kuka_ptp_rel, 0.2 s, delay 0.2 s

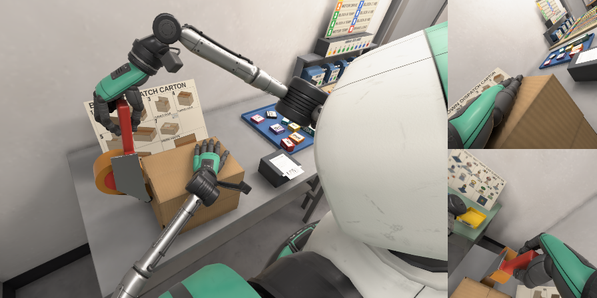R joints 94 2 -61 69 90 -77 -17, 489 162 384, 0 7 -100, 15 99 7, 16, tips 16 27 125, 23 58 125, 7 58 124, -10 43 56, -22 41 51. L joints 37 30 -59 118 9 -53 38, 464 -59 137, 34 -24 -91, -73 54 -42, 30, tips 56 -104 74, 27 -143 97, 4 -153 102, -18 -146 97, -40 -123 85. Torso joints 281. Base. Camera 48 226 692, 59 -46 -66, -56 -82 7

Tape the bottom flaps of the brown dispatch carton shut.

R: PTP_REL {A1 -0.04, A2 0.12, A3 0.04, A4 0.13, A5 0.00, A6 -0.04, A7 0.01}
R: GRIP(1.1)
R: SET_middle({middle_x 0.8, middle_y 1.0, middle_z 1.3})
L: GRIP(14.8)
L: SET_index({index_x 0.0, index_y -1.2, index_z -1.3})
